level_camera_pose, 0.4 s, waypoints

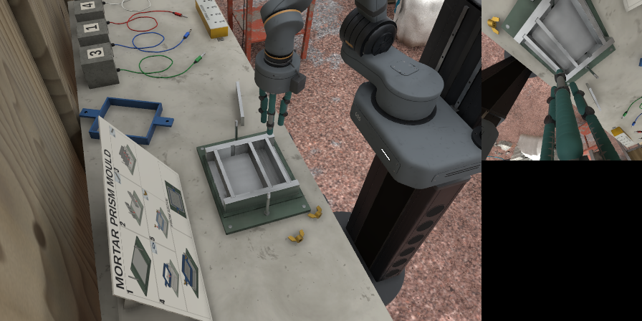R 89 741 752, 0 100 0, -95 0 -31, 36. Base. Camera 894, 1 77 64, 100 -1 0
R522685438500600500405500469036 B500500500

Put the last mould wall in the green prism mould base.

B500393501
